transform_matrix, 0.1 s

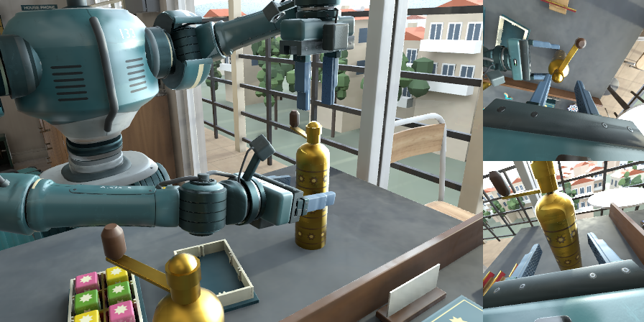R 483 195 109, -6 97 -21, 100 6 1, 85. L 476 223 257, -1 1 -100, 3 100 1, 44. Base. Camera 878 -215 382, -76 54 -36, 59 80 -4
right matrix: -0.022 0.998 -0.061 0.483 0.213 0.064 0.975 0.195 0.977 0.009 -0.214 0.109; gripper: 0.085
left matrix: -0.999 0.032 -0.006 0.476 0.032 0.999 0.009 0.223 0.006 0.009 -1.000 0.257; gripper: 0.044
base: 0.000 0.000 0.000

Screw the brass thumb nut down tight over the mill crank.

right matrix: -0.022 0.998 -0.063 0.485 0.212 0.067 0.975 0.153 0.977 0.008 -0.213 0.115
left matrix: -0.999 0.032 -0.011 0.456 0.032 0.999 0.009 0.256 0.011 0.009 -1.000 0.276
